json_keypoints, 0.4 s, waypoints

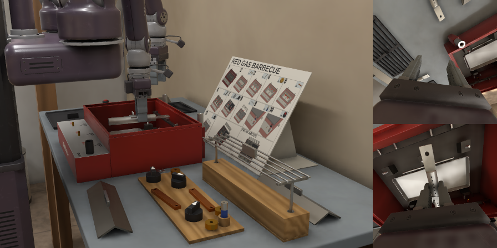R 258 137 109, 0 -1 -100, -10 -99 2, 21. L 400 380 176, -1 0 -100, -67 -74 1, 64. Base. Camera -110 -1088 439, 37 89 -27, 92 -39 -2
{"right": {"points": [258.0, 138.7, 229.4, 259.9, 157.3, 109.1, 255.7, 116.5, 109.7]}, "left": {"points": [401.0, 380.4, 296.2, 371.9, 348.8, 176.5, 428.2, 411.0, 175.8]}, "base": [0.0, 0.0, 0.000]}

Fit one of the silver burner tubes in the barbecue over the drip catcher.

{"right": {"points": [255.7, 148.0, 202.6, 255.9, 157.0, 82.5, 255.8, 137.0, 82.7]}, "left": {"points": [401.0, 380.0, 296.2, 371.9, 348.6, 176.5, 428.2, 410.8, 175.9]}, "base": [0.0, -0.1, 0.000]}
